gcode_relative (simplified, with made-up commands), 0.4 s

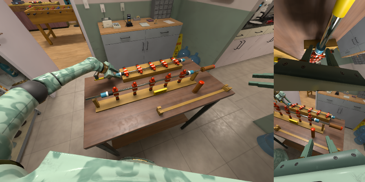R 514 -507 222, 62 60 -51, 78 -56 29, 42. L 660 221 58, 49 -49 -73, 86 42 30, 43. Base. Head 7 50. Camera 132 9 521, 63 8 -77, 12 -99 0

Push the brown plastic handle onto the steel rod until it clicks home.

T2 G91 G1 X-10.2 Y-0.2 Z44.9
